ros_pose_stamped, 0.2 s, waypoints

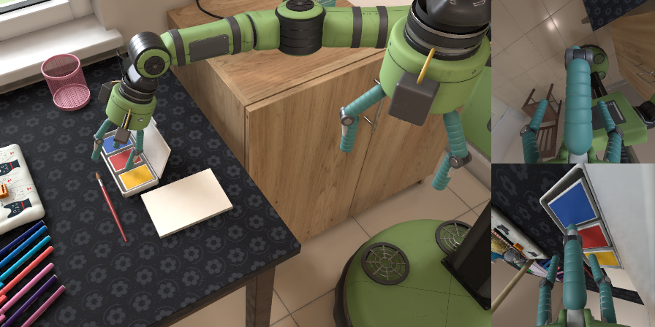R 692 -457 40, 47 1 -88, -88 -2 -47, 62. L 468 7 389, 0 0 -100, 0 -100 0, 102. Camera 790 227 792, -32 -55 -77, -86 50 0
right_pose: {position: {x: 0.6918, y: -0.4570, z: 0.0399}, orientation: {x: -0.692, y: 0.680, z: -0.171, w: 0.173}}
right_gripper: {position: 0.0625}
left_pose: {position: {x: 0.4683, y: 0.0071, z: 0.3888}, orientation: {x: 1.000, y: 0.000, z: 0.000, w: 0.000}}
left_gripper: {position: 0.1020}

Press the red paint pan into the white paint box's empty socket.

right_pose: {position: {x: 0.6916, y: -0.4571, z: 0.0402}, orientation: {x: -0.692, y: 0.680, z: -0.171, w: 0.172}}
left_pose: {position: {x: 0.4683, y: 0.0073, z: 0.3888}, orientation: {x: 1.000, y: 0.001, z: 0.000, w: 0.000}}
